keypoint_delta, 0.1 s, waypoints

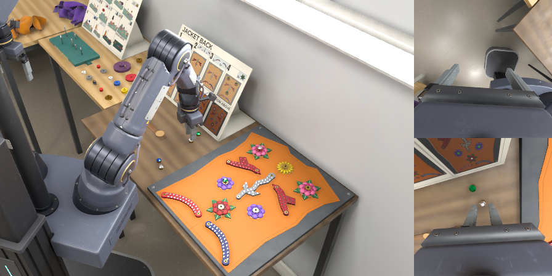R -59 1046 1163, 1 100 0, 48 -1 -88, 27. L -667 827 1230, 0 100 0, 96 0 -29, 110. Base. Camera 1086, 0 68 74, 100 0 0

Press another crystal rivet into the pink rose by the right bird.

R500501501500500501500501501 L500500499 B500499500
